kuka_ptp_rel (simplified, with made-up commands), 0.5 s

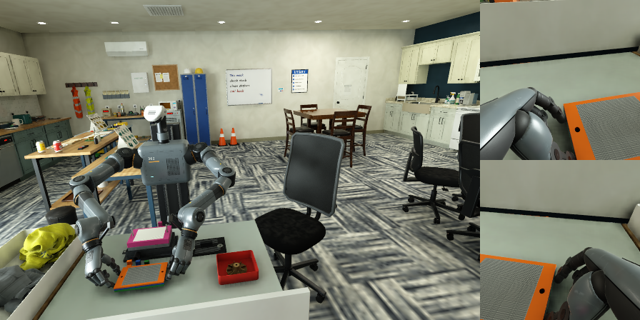R joints 63 48 -68 75 70 -37 65, 754 -128 826, 0 55 -84, 98 -15 -10, 28, tips 15 16 124, 26 77 125, 6 44 75, -13 40 67. L joints 63 41 -67 73 61 -40 70, 754 73 825, 1 -53 -85, -99 -13 8, 27, tips 15 -17 124, 26 -77 125, 6 -44 75, -13 -40 67. Torso joints 560. Base. Camera 1587 236 1491, -95 14 -28, 15 99 -4

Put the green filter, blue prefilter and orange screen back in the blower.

R: PTP_REL {A1 0.09, A2 0.27, A3 0.14, A4 0.38, A5 0.02, A6 -0.26, A7 0.12}
R: GRIP(28.2)
R: SET_thumb({thumb_x 2.2, thumb_y -1.2, thumb_z 0.3})
R: SET_index({index_x 0.0, index_y -1.3, index_z -0.1})
L: PTP_REL {A1 0.21, A2 0.30, A3 0.25, A4 0.36, A5 0.58, A6 -0.63, A7 0.00}
L: GRIP(26.4)
L: SET_thumb({thumb_x 1.7, thumb_y 1.5, thumb_z -0.3})
L: SET_index({index_x 0.0, index_y 1.0, index_z 0.5})
